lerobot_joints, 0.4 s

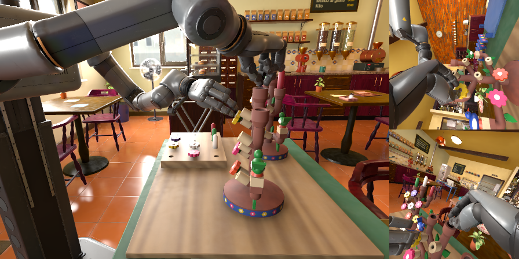R joints 70 18 -34 57 85 -48 -15, 752 96 324, 7 55 -83, 62 63 47, 0, tips 15 40 123, 24 51 125, 6 50 125, -13 41 61. L joints 14 32 -28 109 -4 -27 -11, 669 143 233, 86 16 -48, -39 82 -43, 9, tips 17 -34 123, 25 -59 125, 6 -60 124, -13 -40 66. Torso joints 712. Base. Camera 824 -409 369, -41 86 -31, 91 42 -2
{"right_j1.pos": 70.3, "right_j2.pos": 18.2, "right_j3.pos": -33.6, "right_j4.pos": 56.7, "right_j5.pos": 84.6, "right_j6.pos": -47.7, "right_j7.pos": -14.5, "right_grip.pos": 0, "right_thumb_x.pos": 15.3, "right_thumb_y.pos": 40.4, "right_thumb_z.pos": 122.8, "right_index_x.pos": 23.9, "right_index_y.pos": 51.4, "right_index_z.pos": 124.8, "right_middle_x.pos": 5.6, "right_middle_y.pos": 50.5, "right_middle_z.pos": 124.6, "right_ring_x.pos": -13.3, "right_ring_y.pos": 41.2, "right_ring_z.pos": 61.0, "left_j1.pos": 14.4, "left_j2.pos": 32.2, "left_j3.pos": -27.8, "left_j4.pos": 109.4, "left_j5.pos": -4.2, "left_j6.pos": -27.2, "left_j7.pos": -11.2, "left_grip.pos": 9, "left_thumb_x.pos": 17.0, "left_thumb_y.pos": -34.2, "left_thumb_z.pos": 123.0, "left_index_x.pos": 24.6, "left_index_y.pos": -58.8, "left_index_z.pos": 124.5, "left_middle_x.pos": 5.6, "left_middle_y.pos": -59.9, "left_middle_z.pos": 124.3, "left_ring_x.pos": -13.1, "left_ring_y.pos": -40.3, "left_ring_z.pos": 66.4, "t1.pos": 711.7, "forward.pos": 0.0, "left.pos": 0.0, "turn_left.pos": 0.0}

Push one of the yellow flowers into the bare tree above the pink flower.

{"right_j1.pos": 70.9, "right_j2.pos": 16.6, "right_j3.pos": -33.5, "right_j4.pos": 52.6, "right_j5.pos": 85.5, "right_j6.pos": -47.9, "right_j7.pos": -17.3, "right_grip.pos": 0, "right_thumb_x.pos": 15.5, "right_thumb_y.pos": 42.0, "right_thumb_z.pos": 122.1, "right_index_x.pos": 23.8, "right_index_y.pos": 49.4, "right_index_z.pos": 124.4, "right_middle_x.pos": 5.6, "right_middle_y.pos": 49.0, "right_middle_z.pos": 124.0, "right_ring_x.pos": -13.5, "right_ring_y.pos": 41.5, "right_ring_z.pos": 60.5, "left_j1.pos": 15.0, "left_j2.pos": 32.0, "left_j3.pos": -27.9, "left_j4.pos": 108.3, "left_j5.pos": -4.0, "left_j6.pos": -26.8, "left_j7.pos": -11.2, "left_grip.pos": 10, "left_thumb_x.pos": 17.0, "left_thumb_y.pos": -33.3, "left_thumb_z.pos": 123.0, "left_index_x.pos": 24.6, "left_index_y.pos": -59.8, "left_index_z.pos": 124.5, "left_middle_x.pos": 5.6, "left_middle_y.pos": -59.9, "left_middle_z.pos": 125.3, "left_ring_x.pos": -13.1, "left_ring_y.pos": -40.4, "left_ring_z.pos": 67.4, "t1.pos": 711.7, "forward.pos": 0.1, "left.pos": 0.0, "turn_left.pos": 0.0}
